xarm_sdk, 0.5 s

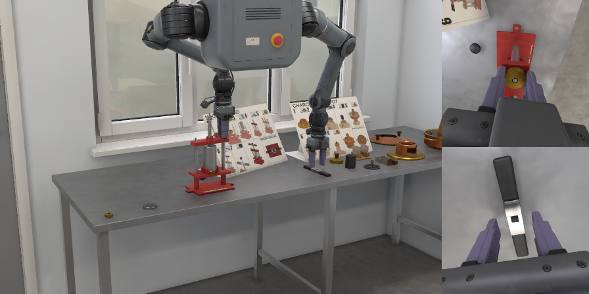R 286 -532 801, 0 -1 -100, 4 -100 1, 48. L 311 -65 987, 0 0 -100, -99 10 0, 30. Base. Camera -1715 1017 1529, 86 -45 -25, -47 -88 0
right.set_servo_cartesian([285.9, -532.4, 801.0, 179.6, 0.0, 2.2])
right.set_gripper_position(431)
left.set_servo_cartesian([310.6, -65.0, 986.8, 180.0, -0.1, -95.8])
left.set_gripper_position(267)
base.move(0.0, 0.0, 0.0)

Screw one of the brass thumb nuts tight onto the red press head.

right.set_servo_cartesian([285.4, -532.7, 800.9, 179.6, 0.0, 2.2])
left.set_servo_cartesian([310.4, -66.0, 987.6, 179.9, -0.1, -163.7])
left.set_gripper_position(158)
base.move(-0.1, 0.0, 0.0)
